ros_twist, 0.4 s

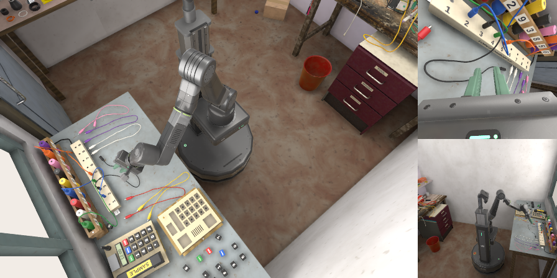R 101 -588 104, -40 -55 -73, -66 -37 65, 21. Base. Camera 617 -469 1155, -34 23 -91, 60 80 -2

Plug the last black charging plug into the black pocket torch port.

twist: {linear: {x: -0.119, y: -0.019, z: -0.039}, angular: {x: 1.23, y: 1.08, z: 0.83}}
gripper: {position: 0.021}
cmd_vel: {linear: {x: 0.000, y: 0.000}, angular: {z: 0.000}}
